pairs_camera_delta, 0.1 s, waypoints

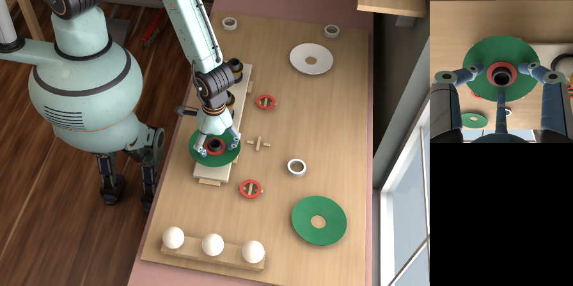R -2 0 1339, 1 59 81, 66 -61 44, 69, tips 0 -43 146, 37 21 146, -37 21 146. Base. Camera 1187, -1 -59 -81

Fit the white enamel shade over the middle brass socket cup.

position x=+0 y=-18 z=-24 rotation rx=-0.1 ry=-0.3 rz=-0.5 grip=+69 thumb thumb_x=+0 thumb_y=-39 thumb_z=+0 index index_x=+34 index_y=+20 index_z=+0 middle middle_x=-33 middle_y=+20 middle_z=+0 | base forward=+0 left=+0 turn_left=+0.0
